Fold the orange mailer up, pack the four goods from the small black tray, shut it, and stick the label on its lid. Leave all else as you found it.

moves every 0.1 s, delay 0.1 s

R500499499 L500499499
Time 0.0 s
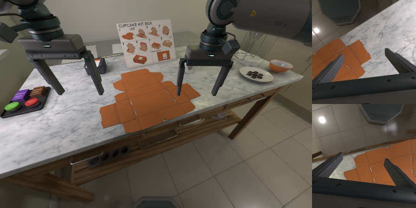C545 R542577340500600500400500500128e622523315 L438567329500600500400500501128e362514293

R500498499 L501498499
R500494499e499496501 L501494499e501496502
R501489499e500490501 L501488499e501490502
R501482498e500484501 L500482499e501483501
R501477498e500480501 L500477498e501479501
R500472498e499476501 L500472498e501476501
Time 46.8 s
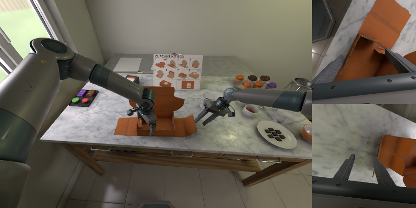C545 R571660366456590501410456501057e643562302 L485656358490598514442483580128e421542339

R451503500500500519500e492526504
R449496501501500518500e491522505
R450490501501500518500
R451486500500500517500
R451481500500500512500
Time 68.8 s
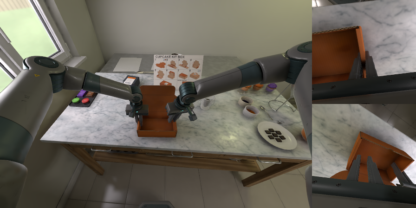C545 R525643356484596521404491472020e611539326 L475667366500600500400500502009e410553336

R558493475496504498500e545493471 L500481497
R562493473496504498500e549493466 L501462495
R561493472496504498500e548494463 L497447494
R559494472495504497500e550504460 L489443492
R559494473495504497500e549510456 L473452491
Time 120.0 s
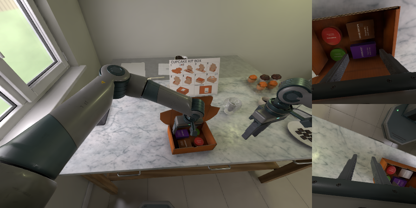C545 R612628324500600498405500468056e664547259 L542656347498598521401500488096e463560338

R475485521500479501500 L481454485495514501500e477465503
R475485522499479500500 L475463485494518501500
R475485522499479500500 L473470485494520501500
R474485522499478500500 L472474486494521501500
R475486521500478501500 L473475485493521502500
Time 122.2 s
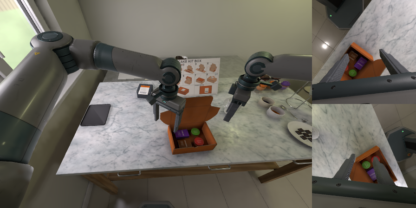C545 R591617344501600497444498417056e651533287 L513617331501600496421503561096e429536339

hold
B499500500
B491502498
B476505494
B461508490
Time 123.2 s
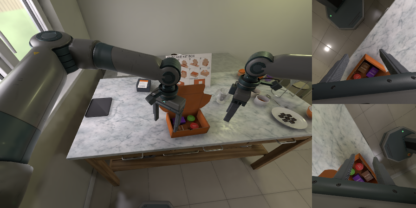C544 R591616345501600498445499417056e651534292 L513616332501600497421502561096e429537343

hold
L500501503
hold
L498495491501500500500
L498496493
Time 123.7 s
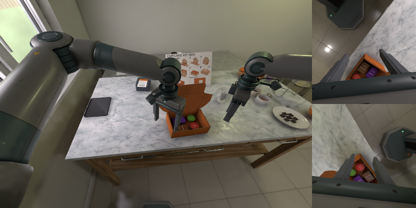C545 R591617343501600496445497417056e650533286 L513617330501600496421503561096e429536337

hold
hold
hold
hold
hold
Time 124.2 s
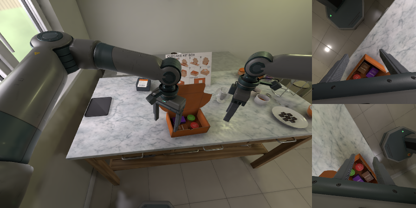C545 R591617344501600497445497417056e651533287 L513617331500600496421503561096e429536338

hold
R497496520500500500503 L499497520500500500463
R495495543 L499495543
R493494560 L498494561
R492494564e466495541 L498495565
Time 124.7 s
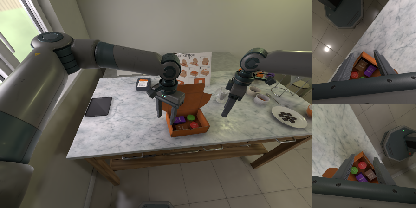C545 R590615356500600496445497417059e645533296 L513615343500600496421503561059e429538339

R492492563e464495540 L498494564
R493491562e462497539 L499493562
R493491561e459502540 L499492561502500500500
R492496558e457506539 L499496559
R492509546 L498510547
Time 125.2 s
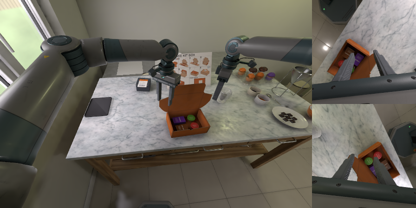C545 R588613381500600495445496417059e632532309 L513613368500600495421503561059e433539339

R492526530 L498526531
R495537513 L499539514e508524502
R498540503 L500541503e506524502
R500528498 L500528498
L499513498
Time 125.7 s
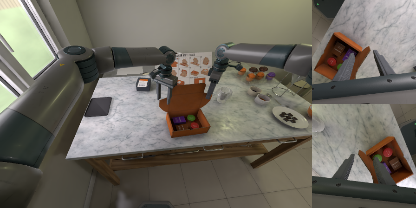C545 R586626391501600496445497417059e623538318 L513626379500600496421503561059e439547340

L499503499
hold
hold
hold
hold
R496499484501503500460 L507498485501497500460
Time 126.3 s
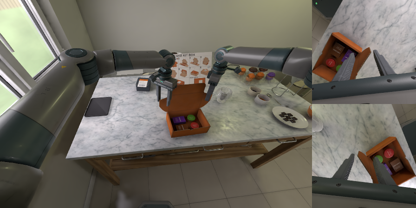C545 R586628391501600496445497417059e623540318 L513628379500600497421502561059e439549340

R492499471502507500460e515494488 L514498474501494500460
R491498469503512500460e516493487 L517498473502488500460
R493498477503517500490e510494491 L513499480503482500481
R495500486503521501494 L508500489504479500500
R494500490504523501491 L506501493504478500500
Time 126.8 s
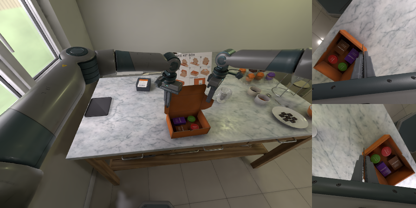C545 R583628382500600500435500424009e629538314 L518628372500600499414500551002e440547340

R492500491504523502500 L506500493504478500500
R495501491505523502500 L505501493505477500500
R495501490505522502500 L505501493505477499500e507496500
R495502490505522503500 L506502493505477498500e508496500
R494502491505522503500 L506502493506478498500
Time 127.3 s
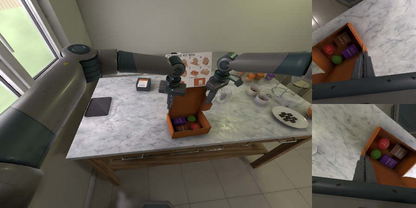C545 R581629378499600507413502450002e633537309 L522629369499600507402498519002e442545340

R494503491506522504500e507499493 L506503493507478498500
R493503491506522504500 L507503494507478498500
R494505491506521504500 L507504493507479498500
R497510486510515504500 L506509488511485498500
R500516481515508504500 L504515482516492500500
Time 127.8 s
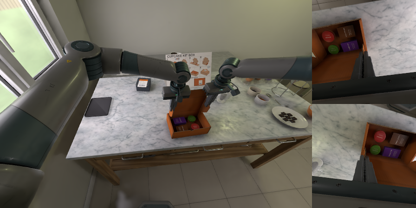C545 R579630375497598517402500482002e637536306 L525630367497598517401500486002e446543340

R502522479519503504500 L503520478519497502500
R503525479519500504500 L503524479520499503500
R503526483519500504500 L502524483519500503500e531506497
R502525488519500504500 L501523487519500503500e534509496
R501524491520500504500 L500522490520501503500e534516496
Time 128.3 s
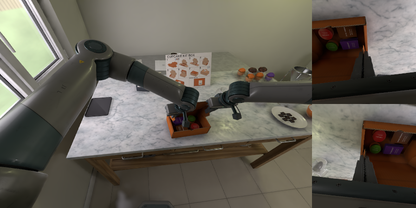C545 R579637369492589546401498488002e649545294 L527637360493588546402503479003e455543340

R500523493520500504500 L500522492520500504500e532530496
R500523494521500503500 L500521493521500504500e530541496
R500521494519500503500e505528488 L500520493519500503500e525547495
R500514495513500502500e504525488 L500513494513500502500e517534495
Le506517498
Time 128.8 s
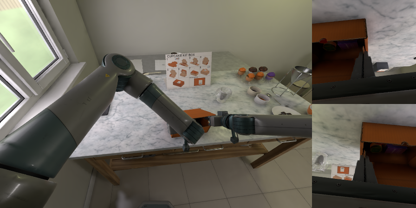C545 R579645365487568573401496487002e656562282 L528646356489568572402504481002e469555337

R499503498
hold
hold
R499499499500500500500
hold
hold
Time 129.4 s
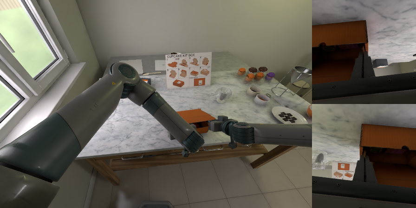C545 R579647364486563577401495487002e657566279 L528648356488564576402505481002e472560336

hold
R499499499500500500512 L499500498499500500512
hold
hold
hold
R499498499
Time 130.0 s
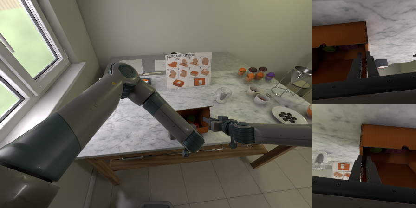C545 R579647364486563576401495486014e657566279 L528648355488564576402504481014e471560336

R500496494499500498500 L499495494500501500500
R502492487 L500490488
R503488482499499498500 L501486483500501501500
R503486481500499498500 L502484481
R503485481500499498500 L502484481500501502500
